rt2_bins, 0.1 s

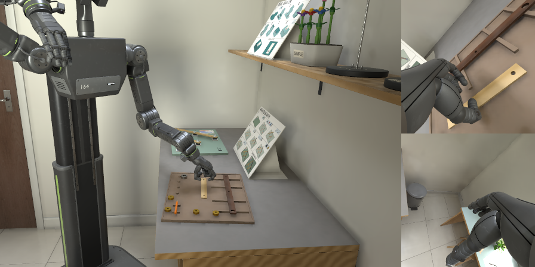R 453 -306 581, 0 0 -100, 100 0 0, 81, tips 13 -10 103, 18 89 104, 3 90 105, -11 90 102, -24 88 86. L 456 279 44, 0 0 -100, -75 -67 0, 16, tips 14 -19 90, 14 -60 91, 6 -37 62, -8 -34 55, -18 -33 50. Base. Camera 1264 -676 657, -63 72 -30, 74 67 3

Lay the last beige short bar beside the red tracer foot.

0 128 128 128 128 128 128 0 128 128 128 128 128 128 128 128 128 128 128 128 128 128 128 128 128 123 128 128 128 204 128 128 128 127 127 128 128 128 128 128 128 128 128 128 128 128 128 128
